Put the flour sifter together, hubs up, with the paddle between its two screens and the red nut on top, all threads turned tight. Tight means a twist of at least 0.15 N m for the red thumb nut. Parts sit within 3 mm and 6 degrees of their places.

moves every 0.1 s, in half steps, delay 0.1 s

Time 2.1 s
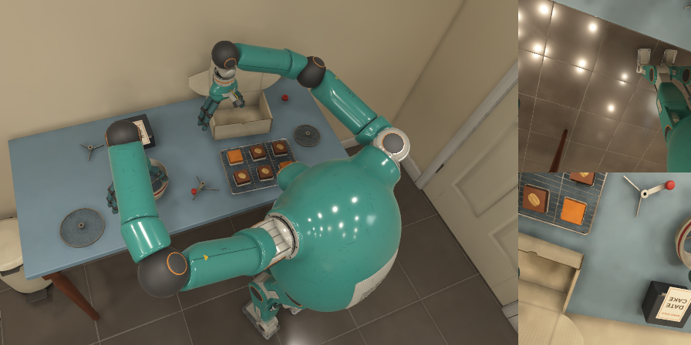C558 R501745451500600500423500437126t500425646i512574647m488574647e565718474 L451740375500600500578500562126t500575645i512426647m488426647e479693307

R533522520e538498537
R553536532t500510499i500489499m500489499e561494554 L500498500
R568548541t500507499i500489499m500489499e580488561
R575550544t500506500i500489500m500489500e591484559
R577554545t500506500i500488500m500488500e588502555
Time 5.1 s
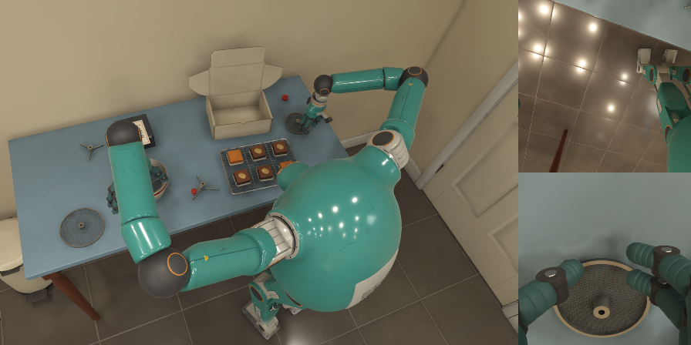C558 R587815504500600500424500435032t500475645i512524647m488524647e658737495 L451740375500600500578500562126t500575645i512426647m488426647e479694307

R475498536500490500500
R478510533500490500500
R483516527500492500500
R491512515
R497504506
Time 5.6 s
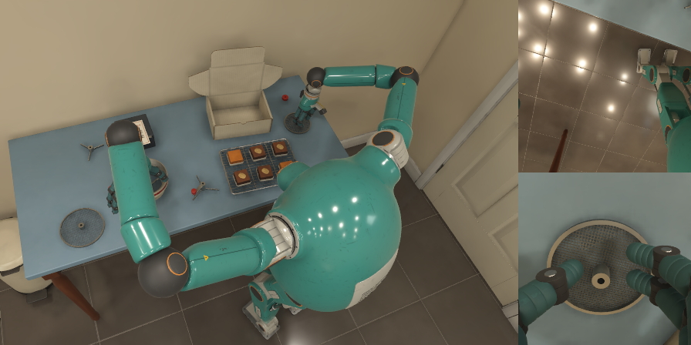C558 R581817512500600499429499430032t500475645i512524647m488524647e652740498 L451740375500600500578500562126t500575645i512426647m488426647e479694307

hold
hold
R494496511
R488494522502498500500
R486498524
R488504520
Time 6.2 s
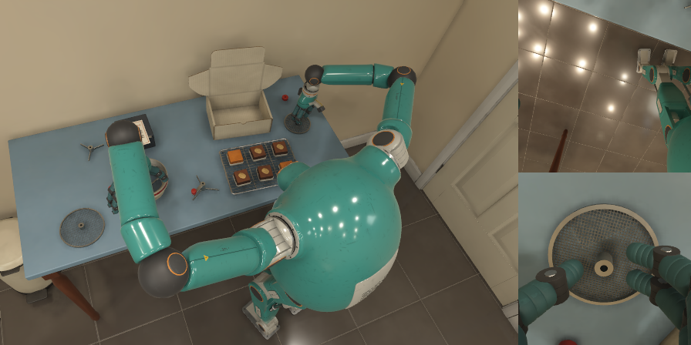C558 R579816515500600500429500429032t500475645i512524647m488524647e650740498 L451740375500600500578500562126t500575645i512426647m488426647e479694307

R492504513
hold
hold
hold
R500510502t500501500i500498499m500498499
R499522504t500504499i500495499m500495499
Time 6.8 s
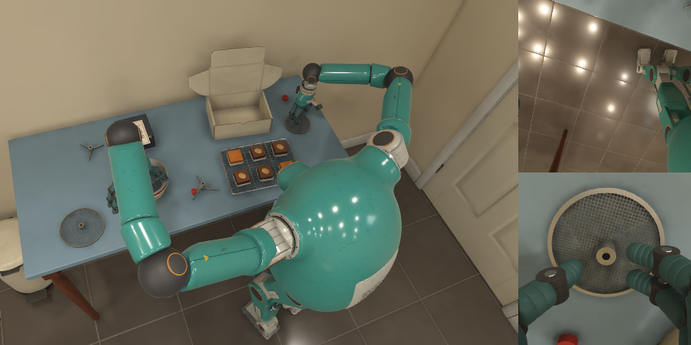C558 R578817518500600500429500429032t500475645i512524647m488524647e648741499 L451740375500600500578500562126t500575645i512426647m488426647e479694307

R500526502t500504500i500495500m500495500
R500524500
R498520500t500503501i500496501m500496501
R500516500t500504501i500495500m500495500
R500510500t500504500i500495500m500495500
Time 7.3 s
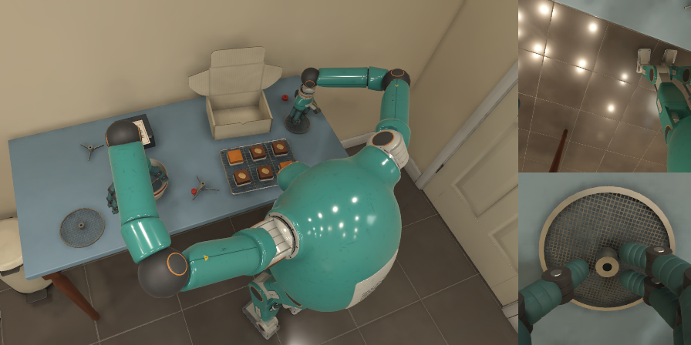C558 R578823518500600500429500429021t500480645i512518647m488518647e647744499 L451740375500600500578500562126t500575645i512426647m488426647e479694307

Rt500505500i500494500m500494500
Rt500505500i500495500m500495500
Rt500505500i500494500m500494500
Rt500505500i500494500m500494500
Rt500502499i500498499m500498499
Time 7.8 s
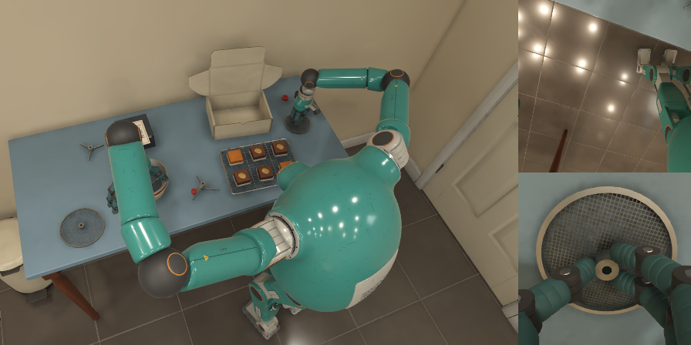C558 R578824518500600500429500429009t500485646i512512647m488512647e647745499 L451740375500600500578500562126t500575645i512426647m488426647e479694307

Rt500506497i500496497m500495497
Rt500511495i500492496m500492496
R500498500t500514494i500490496m500490496
R500480500
R500458498m500490496
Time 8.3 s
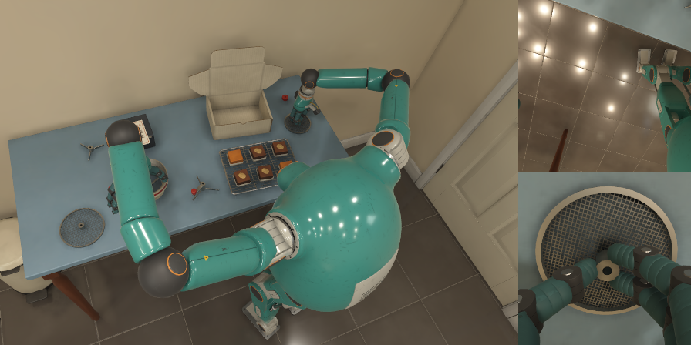C558 R578823518500600500429500429006t500487645i512510646m488511647e647745499 L451740375500600500578500562126t500575645i512426647m488426647e479694307

R499434492e509462497
R495418481t500512495
R490414464
R483424446
R478434433500498500500
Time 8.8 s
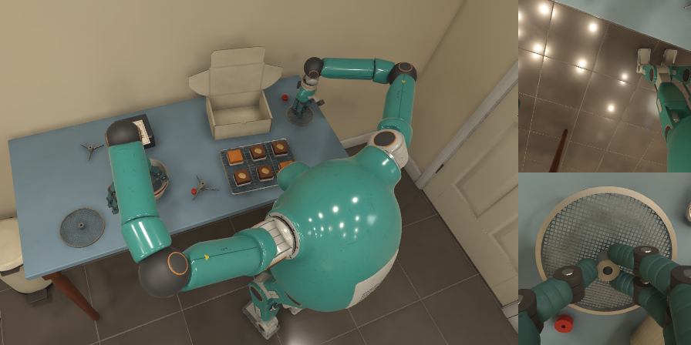C558 R576804512500600500429500429006t500488645i512510646m488511647e649736498 L451740375500600500578500562126t500575645i512426647m488426647e480693307

R474444422
R469456415498498500500
R467464413
R468472409e455490510
R466474408500498500500e447490511
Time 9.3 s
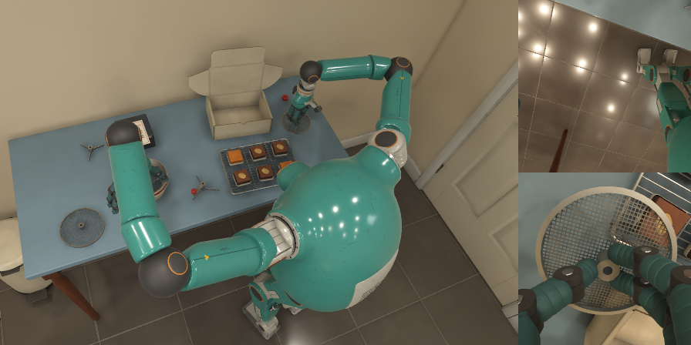C558 R569791490500600501430500428006t500488645i512510646m488511647e644732500 L451740375500600500578500562126t500575645i512426647m488426647e480693307

R467478413e441494510
R470480421498498500500
R477486439
R483490458
R492496478
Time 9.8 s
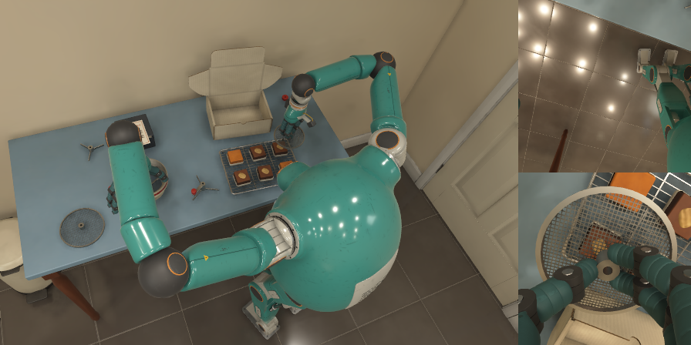C558 R561786471500600501432501427006t500488645i512510646m488511647e629730502 L451740375500600500578500562126t500575645i512426647m488426647e480693307

hold
hold
hold
B501501499
B505505498
B510511495
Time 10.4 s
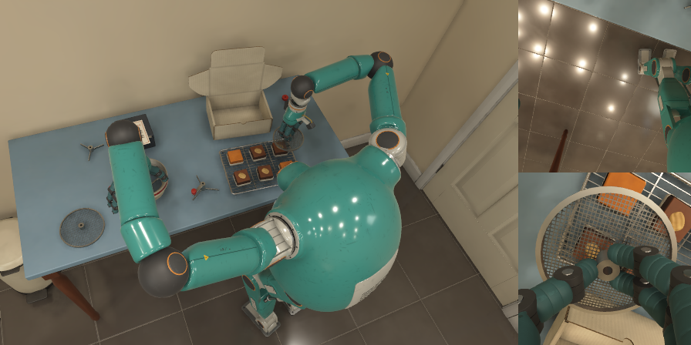C558 R560786468500600500431500427006t500488645i512510646m488511647e626730502 L451740375500600500578500562126t500575645i512426647m488426647e479693307

R496500501 B516518493
B521523490
B524527488
B527530486
B530533486
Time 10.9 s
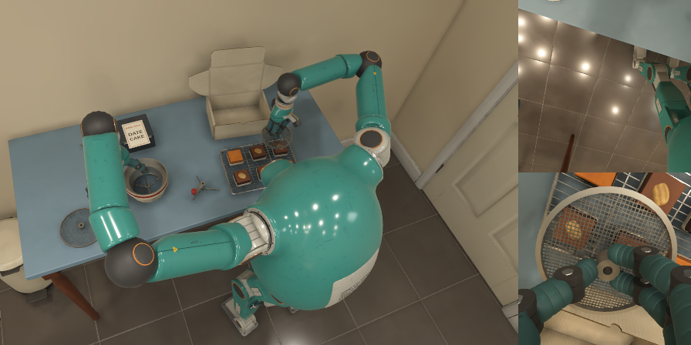C558 R548786470500600500429500430006t500488645i512510646m488511647e617730501 L435740381500600500580500559126t500575645i512426647m488426647e464693311

B532535485
B533535485
B532534485
B529533485
B527530486
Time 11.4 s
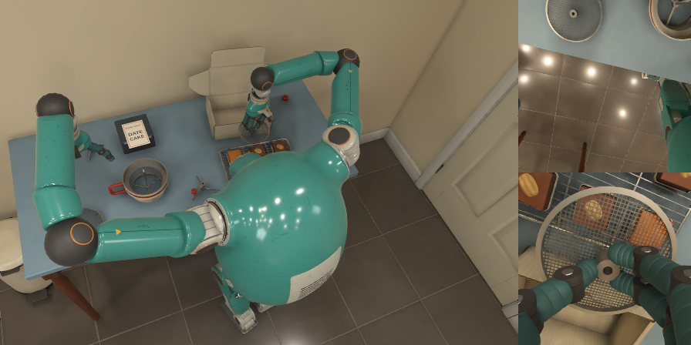C558 R527786474500600500425500434006t500488645i512510646m488511647e599730501 L410740391500600500584500555126t500575645i512426647m488426647e435693320

B524526488
B520522491
B515517493
B510511495
B505505497
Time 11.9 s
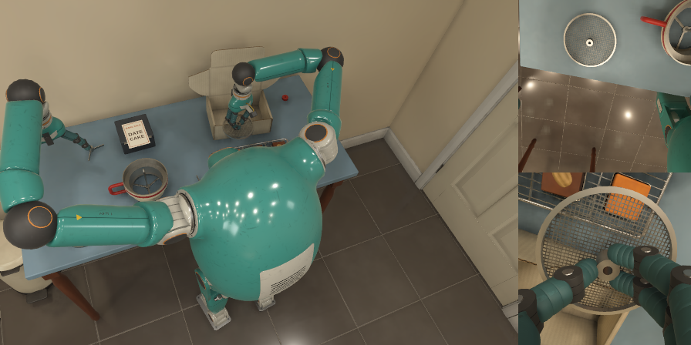C558 R514786477500600500423500437006t500488645i512510646m488511647e586730502 L394741399500600500586500551126t500575645i512426647m488426647e414693327

hold
hold
hold
hold
hold
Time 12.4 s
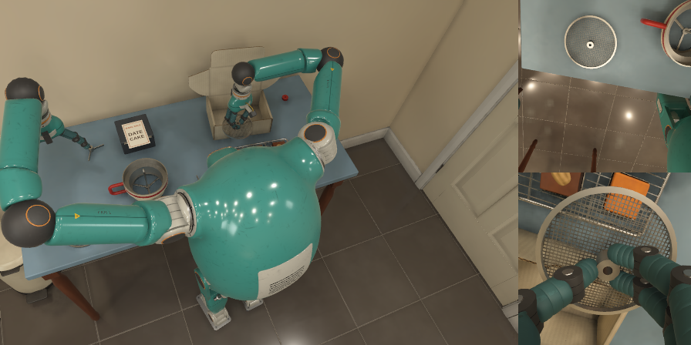C558 R514786477500600500422500437006t500488645i512510646m488511647e585730502 L394740399500600500586500551126t500575645i512426647m488426647e413693328

hold
hold
R483496491
R463494479
R441490467
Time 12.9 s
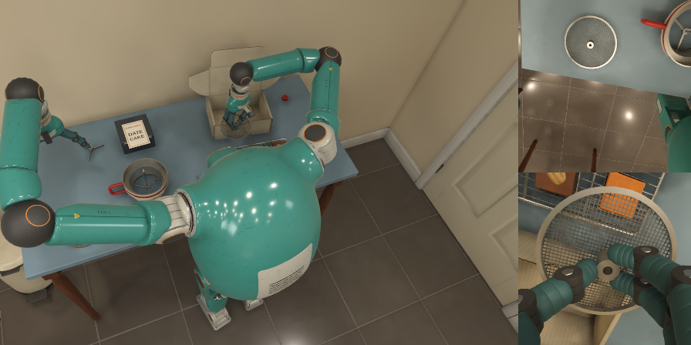C558 R512785476500600500422500437006t500488645i512510646m488511647e583730502 L394740399500600500586500551126t500575645i512426647m488426647e412693328

R424486458
R415484452
R413486452
R411486451
R411484451
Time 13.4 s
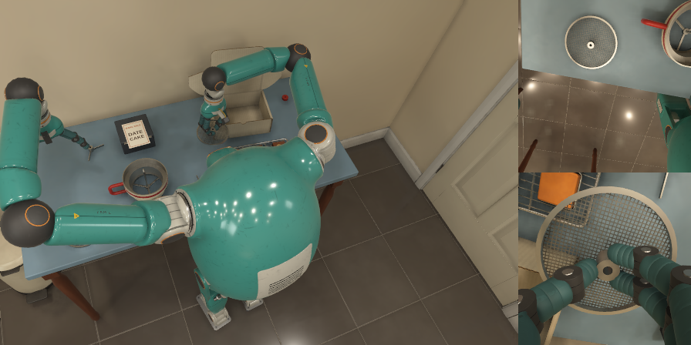C558 R490782464501600500422500437006t500488645i512510646m488511647e557730502 L393740399500600500586500551126t500575645i512426647m488426647e412693328

R411486451e404484466
R413488452
R413492452
R411496451
R411500451
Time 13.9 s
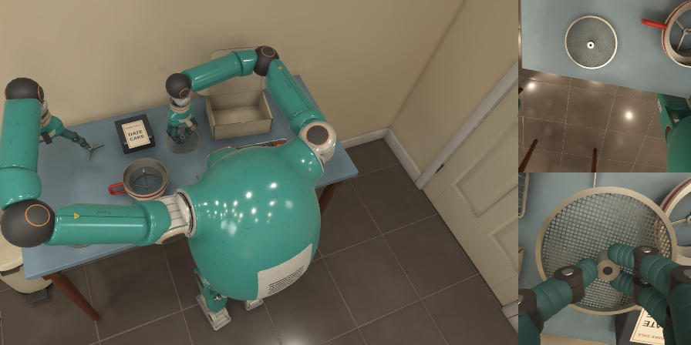C558 R466779451501600500422500437006t500488645i512510646m488511647e531727492 L393740399500600500586500551126t500575645i512426647m488426647e413693328

R412504449
R414510450
R415516452
R420530457
R431538463e451512436
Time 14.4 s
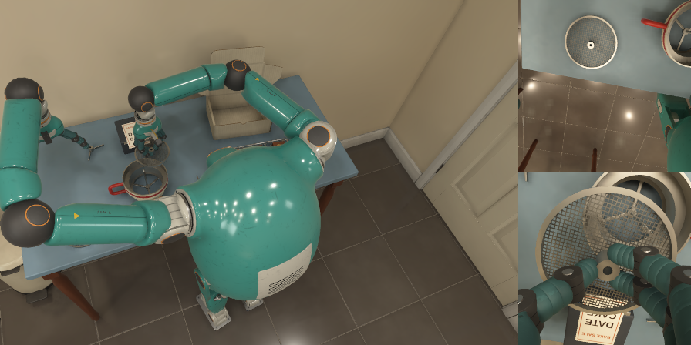C558 R445781439501600500422501437006t500488645i512510646m488511647e509728475 L393740399500600500586500551126t500575645i512426647m488426647e412693328

R450536473
R468526484
R485516493
hold
hold
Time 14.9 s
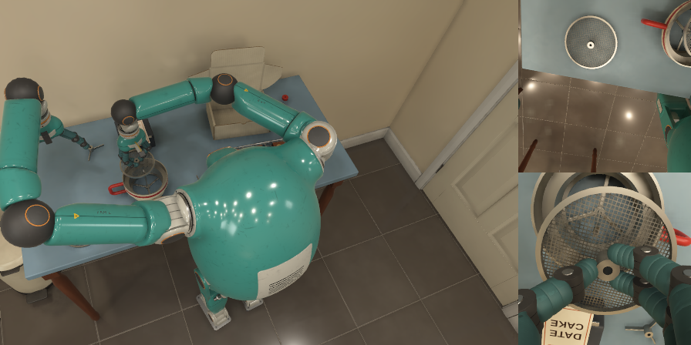C558 R433789432500600500422500437006t500488645i512510646m488511647e501732463 L393740399500600500586500551126t500575645i512426647m488426647e413693328

hold
R502500498
R507502497
R509506497500500502500
R509506497
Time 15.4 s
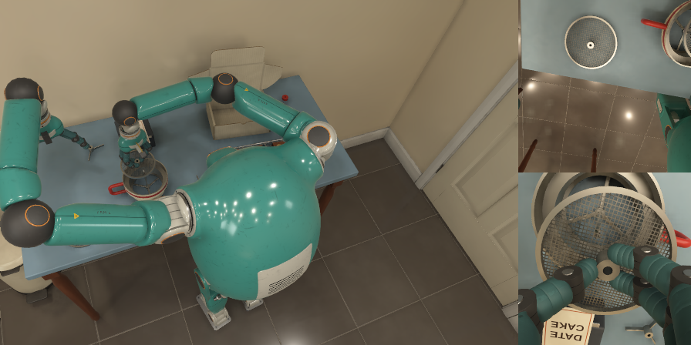C558 R433789432500600500422500437006t500488645i512510646m488511647e501732463 L393740399500600500586500551126t500575645i512426647m488426647e412693328

R509506496
R509506496498500500500
R509506497
R509506497
R509508497
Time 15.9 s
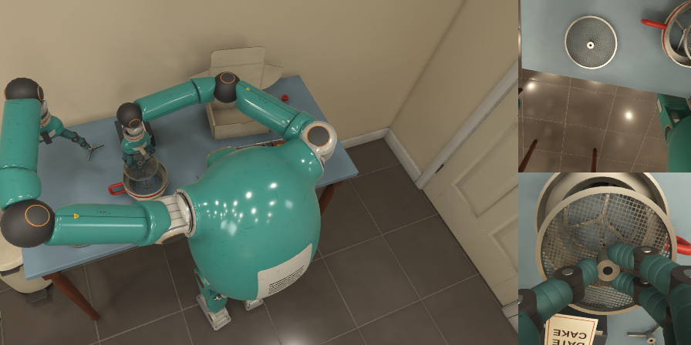C558 R436791431499600499422499437006t500488645i512510646m488511647e502733466 L393740399500600500586500551126t500575645i512426647m488426647e412693328

R507508497498500502500
hold
R502506498500500500500
R500510500
R500512500
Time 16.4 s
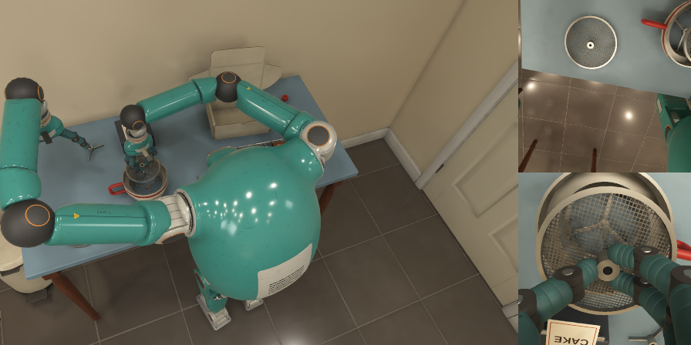C558 R437793430499600498422498437006t500488645i512510646m488511647e503734467 L393740399500600500586500551126t500575645i512426647m488426647e412693328

R500512500
R500510500
R500506500
hold
hold
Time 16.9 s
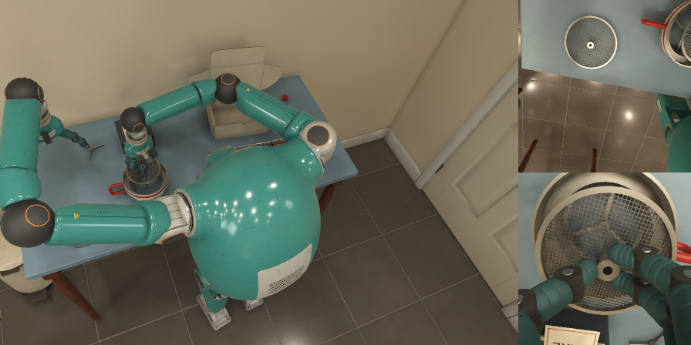C558 R437795431499600498422498437006t500488645i512510646m488511647e503736467 L393740399500600500586500551126t500575645i512426647m488426647e412693328

R500502500
R500520500
R500540500
R500556500
R500562500
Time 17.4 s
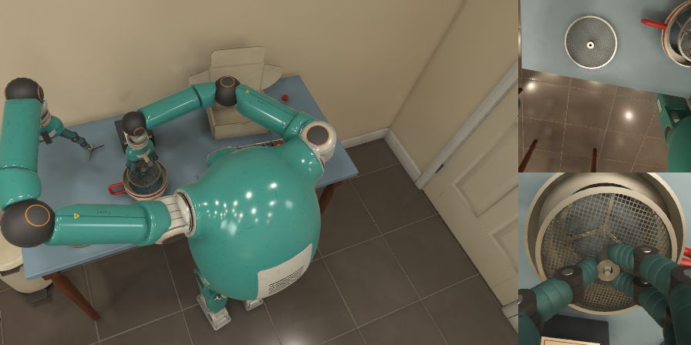C558 R437801431499600498422498437006t500488645i512510646m488511647e503738467 L393740399500600500586500551126t500575645i512426647m488426647e412693328

R500566498
R500564498e499530496
R500556500e499524496
R500546500
R500532500
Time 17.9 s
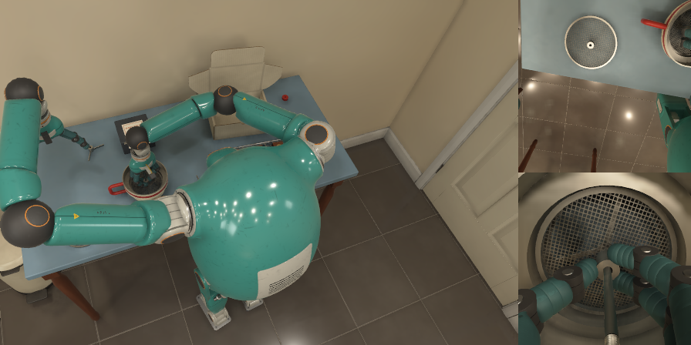C558 R437816430499600498422498437006t500488645i512510646m488511647e503747466 L393740399500600500586500551126t500575645i512426647m488426647e412694328

R500522500t500509496i500493497m500492497
R500512500t500503499i500498499m500497499
R500506500t500499500i500501500m500501500
Rt500498500i500502500m500502500
Rt500497500i500503500m500503500
Rt500496500i500504500m500504500
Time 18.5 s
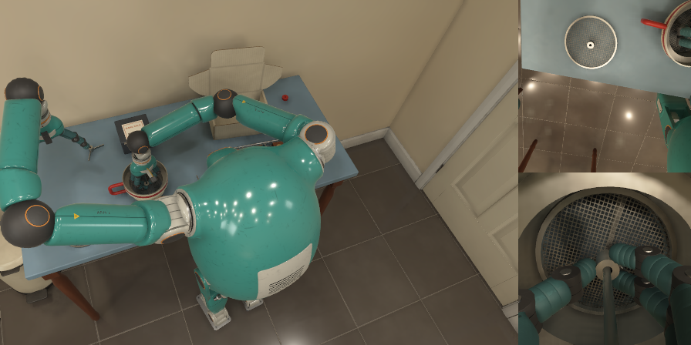C558 R437822430499600498422498437009t500486646i512512647m488512647e503750465 L393740399500600500586500551126t500575645i512426647m488426647e412694328

Rt500491500i500511500m500511500
Rt500493500i500509500m500509500
Ri500506500m500506500
Lt500498500i500502500m500502500
R502486500 L505514495t500490500i500510500m500510500
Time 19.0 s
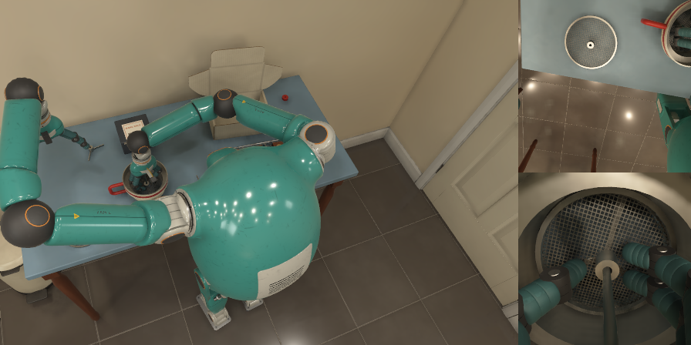C558 R437822430499600498422498437028t500477646i512522647m488522647e503750465 L393740399500600500586500551126t500575645i512426647m488426647e412694328

R502464500 L515532486t500488500i500512500m500512500
R498444502 L524546480500506500500t500489500i500511500m500511500e495526471
R498434500 L529556477500512500500t500492500i500511500m500511500e516500468
R500430500 L529564473500514500500t500494500i500511500m500511500e530486467
R502424500 L528576467500518500500t500495500i500511500m500511500
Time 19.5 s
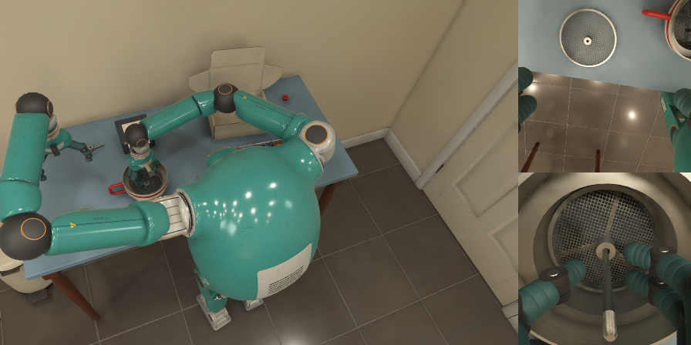C558 R437811430499600498422498437028t500477646i512522647m488522647e503744466 L398750396500600500588500547104t500561646i512441647m488441647e412698322

R502422500 L526590460498522500500t500494500i500511500m500511500
R500428502500502500500 L516594458500522500500t500493500i500511500m500511500
R503448505500504500500t500498500i500502500m500502500 L503598460500522500500t500492500i500511500m500511500
R516456511500510500500e513470517 L489596472500520500500t500492500i500511500m500511500
R531454522500520500500e525466531 L478588488500520500500t500491500i500512500m500512500
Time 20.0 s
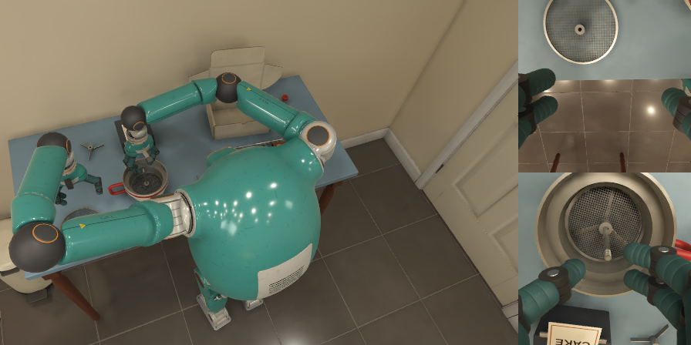C558 R437794431498600498422498438028t500477646i512522647m488522647e504735468 L403771387500600500595500532080t500553646i512456647m488456647e420694316

R547448535500530498500 L469578515500520500500t500491500i500512500m500512500
R561444546500534498500 L464568540500518500500t500491500i500512500m500512500
R567448555500536498500 L462554566500520500500t500490500i500506500m500506500
R572458560500538498500 L463544583500522502500t500489500i500505500m500505500
R574468564498538498500 L466536596500522502500t500488500
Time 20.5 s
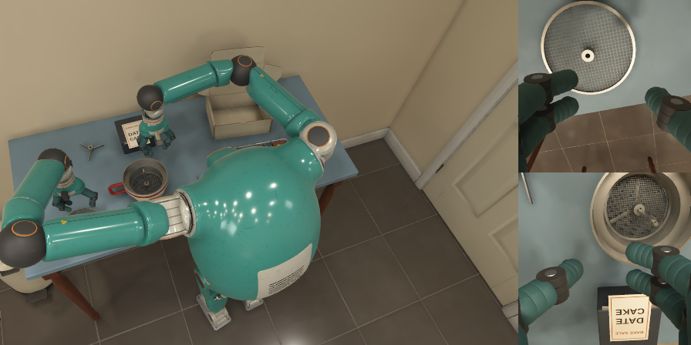C558 R451778441498600500408498461032t500475646i512524647m488524647e515726480 L395794392501600500599499511048t500538646i512473647m488473647e405708323

R573478566500538498500e578484553 L470528600500520502500t500497499i500504499m500504499
R575484568500538498500e583486548 L471524603500522500500t500491497i500508498m500508498
R577488569500538498500e586490544 L473520603500522500500t500497499i500502499m500502499e468584596
R573492566500536498500e585494538 L476520601500522502500t500491498i500504499m500504499e480564600
R566496561498532498500 L475520603500522502500t500500501i500496501m500496501
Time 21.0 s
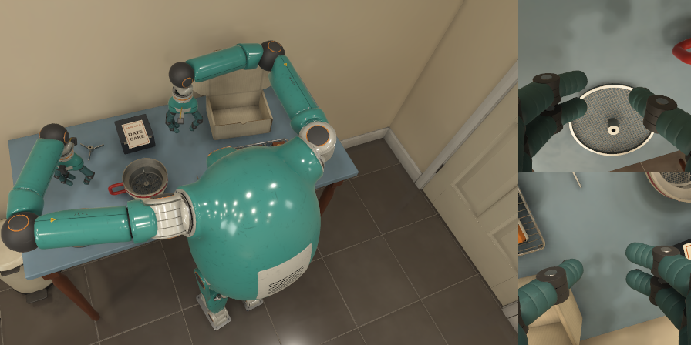C558 R471772459498600500400498496032t500475646i512524647m488524647e537722495 L386801419501600500600499491029t500526644i512480646m488480646e390738344

R550496548500526498500 L475518603500522502500t500500501
R537498533500518498500 L477522604500522500500
R520500516 L477524602502524500500
R505500505500502500500 L480528600502524502500
L485536593502522502500
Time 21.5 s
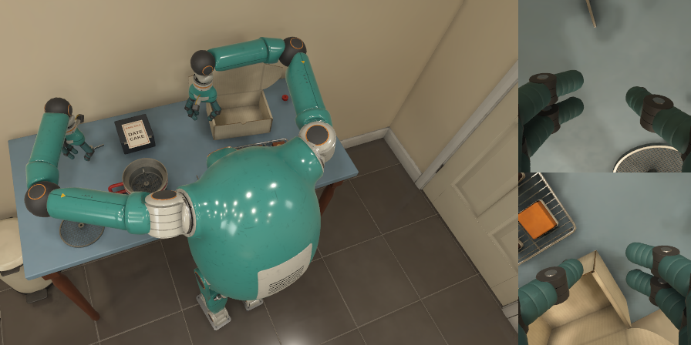C558 R484771470499600500401499517032t500475646i512524647m488524647e552722500 L380807447501600500595499470032t500525645i512476647m488476647e390751373

L489542583502518502500
L495540560502514502500
L499532536502510500500
L499520516
hold
